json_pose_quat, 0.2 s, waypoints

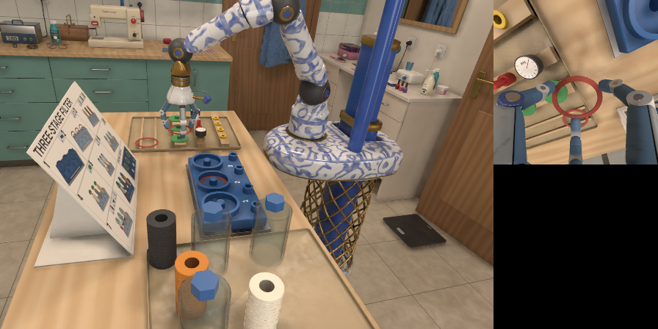R 535 6 93, 1 -1 -100, 85 52 0, 75, tips 0 -43 146, 41 24 147, -40 23 146. Base. Camera 639 1057 552, -28 -83 -49, -96 27 9
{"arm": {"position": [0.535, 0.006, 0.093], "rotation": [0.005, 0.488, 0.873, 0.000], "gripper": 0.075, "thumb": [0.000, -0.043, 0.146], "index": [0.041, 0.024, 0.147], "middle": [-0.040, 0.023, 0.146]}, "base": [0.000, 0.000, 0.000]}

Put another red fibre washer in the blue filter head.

{"arm": {"position": [0.477, 0.156, 0.099], "rotation": [0.000, 0.491, 0.871, -0.003], "gripper": 0.060, "thumb": [0.000, -0.040, 0.146], "index": [0.037, 0.021, 0.145], "middle": [-0.036, 0.020, 0.146]}, "base": [0.000, -0.001, 0.000]}
